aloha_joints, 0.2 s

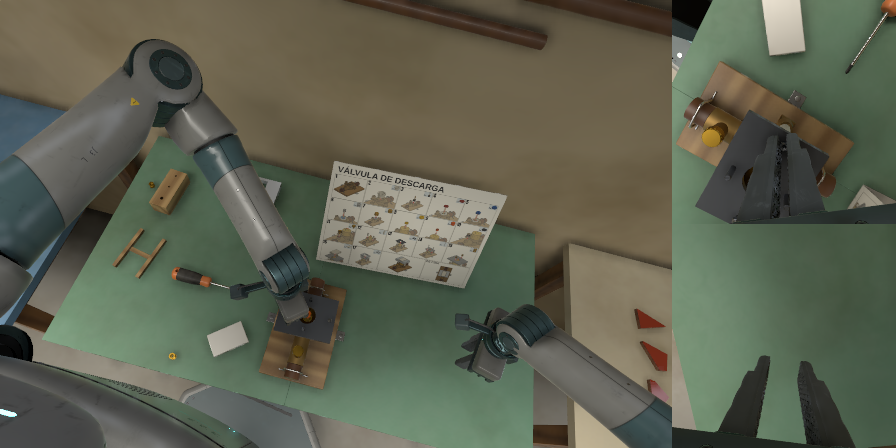R joints 85 72 -121 118 69 -60 -30, 427 -434 148, 0 -1 -100, 99 -12 0, 31. L joints 87 3 -127 118 68 -60 -100, 371 -23 139, -1 0 -100, 67 74 -1, 8. Torso joints 925. Base. Camera 165 -132 1037, 45 8 -89, 36 -93 10
[1.517, 0.054, -2.209, 2.065, 1.187, -1.041, -1.746, 0.06, 1.480, 1.256, -2.119, 2.067, 1.200, -1.043, -0.523, 0.24, 0.925, 0.000, 0.000, 0.000]

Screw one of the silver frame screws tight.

[1.594, -0.008, -2.298, 2.067, 1.190, -0.929, -2.305, 0.00, 1.480, 1.256, -2.118, 2.066, 1.201, -1.042, -0.524, 0.24, 0.925, 0.000, 0.000, 0.000]
